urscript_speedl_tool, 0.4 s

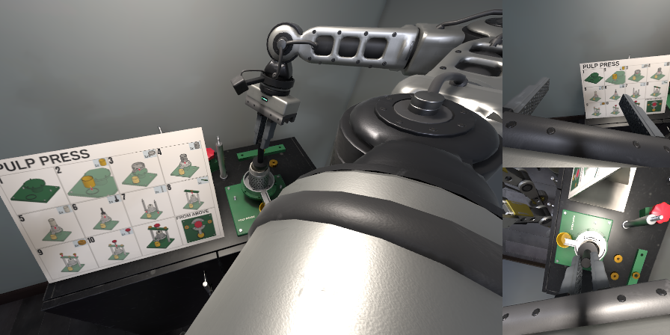R 25 323 389, -19 97 -16, -66 0 75, 15. L -404 128 3, -25 39 88, 94 30 14, 110. Base. Head -57 47. Camera 552, 0 73 68, 100 0 0

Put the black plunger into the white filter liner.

speedl(in_tool([-0.005, 0.006, 0.010, -0.02, -0.01, -0.01]), a=5) # right
rq_move(233) # right
speedl(in_tool([0.000, 0.000, 0.000, 0.00, 0.00, 0.00]), a=5) # left
rq_move(0) # left
set_base([0.000, 0.000, 0.000])
set_head([0.00, 0.00])
